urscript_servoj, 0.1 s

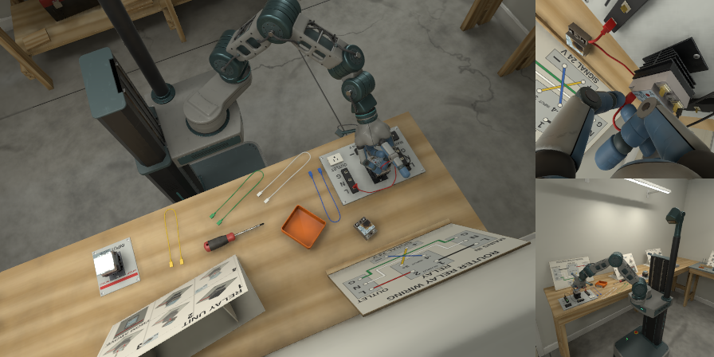R joints -28 72 34 93 28 15 -67, 499 -422 964, 7 -70 -71, 100 10 -1, 0, tips 0 -13 159, -24 0 99, 0 6 153, -126 0 136. Torso joints 574. Base. Camera 77 -739 1996, 8 38 -92, 93 -37 -7
servoj([-0.4903, 1.2595, 0.5883, 1.6176, 0.4968, 0.2548, -1.1689])
rq_move(255)
set_thumb([0.000, -0.013, 0.159])
set_index([-0.024, 0.000, 0.099])
set_middle([0.000, 0.006, 0.153])
set_ring([-0.126, 0.000, 0.136])
set_torso([0.574])
set_base([0.000, 0.000, 0.0000])

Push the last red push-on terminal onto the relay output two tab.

servoj([-0.4848, 1.2534, 0.5976, 1.6141, 0.4831, 0.2590, -1.1678])
set_thumb([0.000, 0.004, 0.150])
set_middle([0.000, -0.005, 0.147])
set_base([0.000, 0.000, 0.0001])
